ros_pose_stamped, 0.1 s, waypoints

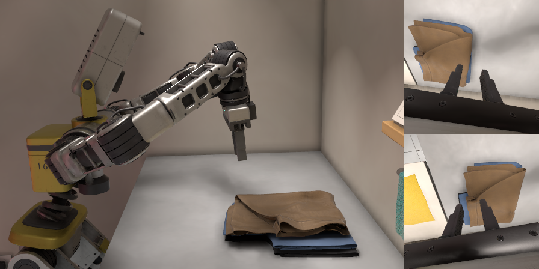R 474 -251 1023, 9 8 -99, -18 98 6, 32. L 467 -8 1024, 17 -9 -98, 12 99 -7, 34. Base. Camera 492 -1367 1350, -9 97 -24, 100 8 -4
right_pose: {position: {x: 0.4742, y: -0.2506, z: 1.0231}, orientation: {x: -0.087, y: 0.994, z: 0.037, w: 0.049}}
right_gripper: {position: 0.0317}
left_pose: {position: {x: 0.4675, y: -0.0080, z: 1.0241}, orientation: {x: 0.055, y: 0.994, z: -0.039, w: 0.086}}
left_gripper: {position: 0.0339}
base: {forward: 0.0000, left: 0.0000, turn_left: 0.000}

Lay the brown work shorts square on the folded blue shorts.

right_pose: {position: {x: 0.4683, y: -0.2514, z: 1.0251}, orientation: {x: -0.087, y: 0.994, z: 0.037, w: 0.049}}
right_gripper: {position: 0.0717}
left_pose: {position: {x: 0.4616, y: -0.0065, z: 1.0261}, orientation: {x: 0.055, y: 0.994, z: -0.040, w: 0.086}}
left_gripper: {position: 0.0739}
base: {forward: -0.0002, left: 0.0000, turn_left: 0.000}
